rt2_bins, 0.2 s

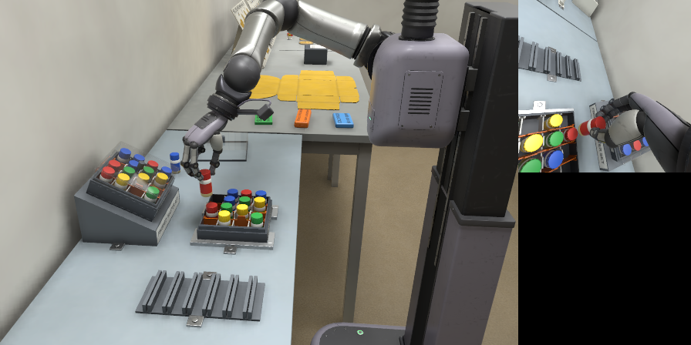R 453 170 132, 0 -1 -100, 77 64 -1, 16, tips 13 25 104, 20 54 105, 5 54 105, -9 36 47. Base. Camera 264 992 533, 9 -90 -43, -100 -10 0

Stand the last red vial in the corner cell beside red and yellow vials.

0 124 139 114 129 127 136 251 128 128 128 128 128 128 128 128 128 128 128 128 128 128 128
